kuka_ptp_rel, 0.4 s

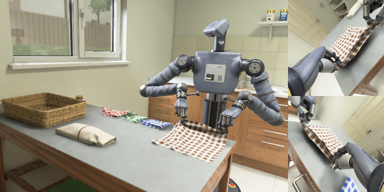R joints 22 49 -58 143 4 -77 58, 391 -117 68, 20 6 -98, 94 28 21, 0, tips 20 49 121, 21 59 126, 6 49 123, -11 43 56, -22 42 51. L joints 5 29 -25 134 22 -73 14, 431 107 68, 18 -11 -98, -85 48 -21, 0, tips 20 -51 121, 28 -56 126, 5 -39 118, -11 -43 56, -22 -42 51. Torso joints 681. Base. Camera 1599 169 463, -89 -40 -21, -42 91 4

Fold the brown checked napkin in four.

R: PTP_REL {A1 -0.16, A2 0.10, A3 0.12, A4 0.06, A5 -0.01, A6 0.08, A7 -0.04}
L: PTP_REL {A1 -0.02, A2 -0.04, A3 -0.02, A4 -0.08, A5 -0.05, A6 0.06, A7 -0.04}
SET_torso({t1 3.7})
